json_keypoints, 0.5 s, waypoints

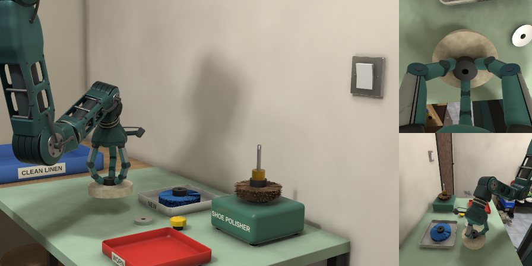R 257 344 92, 0 -1 -100, -14 -99 1, 34, tips 0 -25 151, 21 12 151, -22 12 151. Base. Camera 305 -1165 479, 13 98 -17, 99 -13 1
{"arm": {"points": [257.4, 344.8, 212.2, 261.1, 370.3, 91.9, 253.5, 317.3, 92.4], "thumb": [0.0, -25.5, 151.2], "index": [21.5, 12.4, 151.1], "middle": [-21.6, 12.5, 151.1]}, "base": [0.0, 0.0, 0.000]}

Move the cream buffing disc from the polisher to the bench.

{"arm": {"points": [257.3, 344.3, 161.0, 260.3, 363.5, 41.0, 254.6, 324.6, 41.0], "thumb": [0.0, -19.5, 149.3], "index": [14.5, 7.4, 148.1], "middle": [-14.6, 8.5, 148.1]}}
